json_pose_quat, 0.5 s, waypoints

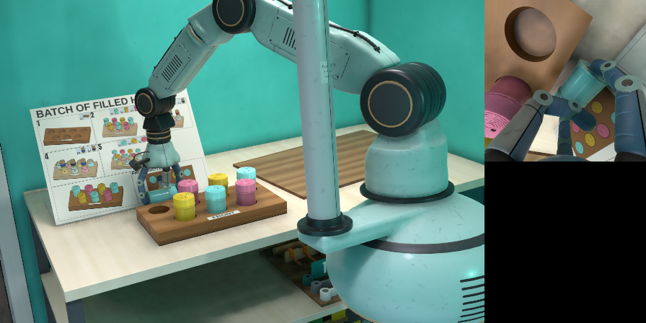R 531 285 36, 0 0 -100, 100 -2 0, 66, tips 0 27 98, 42 22 152, -42 23 151. Base. Camera -820 696 602, 86 -40 -33, -44 -90 -5
{"arm": {"position": [0.531, 0.285, 0.036], "rotation": [0.002, 0.714, 0.700, 0.002], "gripper": 0.066, "thumb": [0.000, 0.027, 0.098], "index": [0.042, 0.022, 0.152], "middle": [-0.042, 0.023, 0.151]}, "base": [0.000, 0.000, 0.000]}

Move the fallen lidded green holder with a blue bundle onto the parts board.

{"arm": {"position": [0.530, 0.283, 0.103], "rotation": [0.001, 0.716, 0.698, 0.002], "gripper": 0.051, "thumb": [0.000, 0.028, 0.102], "index": [0.034, 0.021, 0.151], "middle": [-0.035, 0.021, 0.151]}}
